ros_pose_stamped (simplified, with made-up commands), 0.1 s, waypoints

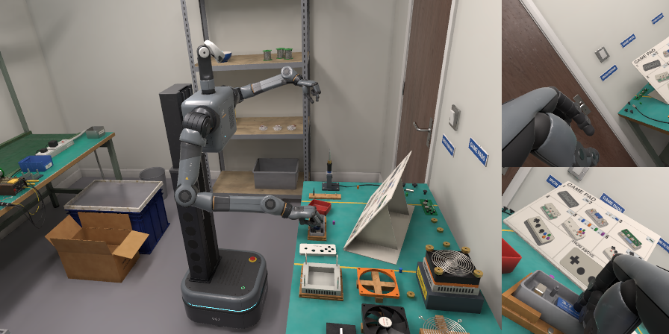R 563 -300 32, 52 7 -85, 85 1 52, 0, tips 23 43 81, 24 48 124, 6 44 75, -13 40 67. L 496 422 356, 37 -22 -90, -86 27 -42, 7, tips 16 -29 124, 25 -63 125, 6 -44 75, -13 -40 67. Base. Camera 647 -1534 910, -24 87 -44, 97 23 -8
right_pose: {position: {x: 0.5635, y: -0.2998, z: 0.0317}, orientation: {x: 0.671, y: 0.690, z: 0.215, w: 0.168}}
right_gripper: {position: 0.0000}
right_thumb: {thumb_x: 0.0231, thumb_y: 0.0434, thumb_z: 0.0808}
right_index: {index_x: 0.0235, index_y: 0.0476, index_z: 0.1239}
right_middle: {middle_x: 0.0056, middle_y: 0.0440, middle_z: 0.0752}
right_ring: {ring_x: -0.0131, ring_y: 0.0404, ring_z: 0.0673}
left_pose: {position: {x: 0.4962, y: 0.4221, z: 0.3556}, orientation: {x: -0.568, y: 0.793, z: -0.202, w: 0.091}}
left_gripper: {position: 0.0072}
left_thumb: {thumb_x: 0.0162, thumb_y: -0.0295, thumb_z: 0.1239}
left_index: {index_x: 0.0249, index_y: -0.0626, index_z: 0.1251}
left_middle: {middle_x: 0.0056, middle_y: -0.0437, middle_z: 0.0747}
left_ring: {ring_x: -0.0131, ring_y: -0.0404, ring_z: 0.0665}
base: {forward: 0.0000, left: 0.0000, turn_left: 0.000}

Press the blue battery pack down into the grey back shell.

right_pose: {position: {x: 0.5584, y: -0.3002, z: 0.0414}, orientation: {x: 0.673, y: 0.690, z: 0.212, w: 0.162}}
right_thumb: {thumb_x: 0.0240, thumb_y: 0.0433, thumb_z: 0.0805}
right_index: {index_x: 0.0234, index_y: 0.0476, index_z: 0.1236}
right_middle: {middle_x: 0.0056, middle_y: 0.0437, middle_z: 0.0753}
right_ring: {ring_x: -0.0130, ring_y: 0.0396, ring_z: 0.0678}
left_pose: {position: {x: 0.4976, y: 0.4213, z: 0.3552}, orientation: {x: -0.566, y: 0.795, z: -0.200, w: 0.088}}
left_gripper: {position: 0.0068}
left_thumb: {thumb_x: 0.0163, thumb_y: -0.0304, thumb_z: 0.1231}
left_index: {index_x: 0.0246, index_y: -0.0621, index_z: 0.1249}
left_middle: {middle_x: 0.0056, middle_y: -0.0439, middle_z: 0.0743}
left_ring: {ring_x: -0.0132, ring_y: -0.0405, ring_z: 0.0661}
base: {forward: 0.0001, left: 0.0000, turn_left: 0.001}
